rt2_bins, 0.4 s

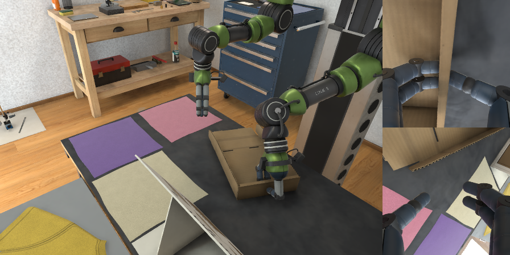R 518 -120 123, 29 48 -83, 45 70 56, 46, tips 0 -32 145, 12 31 147, -12 31 146. L 491 197 15, -1 0 -100, 34 94 0, 3, tips 0 8 126, 12 -13 130, -12 -13 130. Base. Camera 962 540 617, -43 -70 -58, -86 51 1

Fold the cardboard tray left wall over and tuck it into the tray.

0 128 128 128 128 128 128 100 128 110 130 128 144 131 128 144 130 128 128 128 128 128 128 255 128 128 128 128 128 128 128 128 128 128 128 128
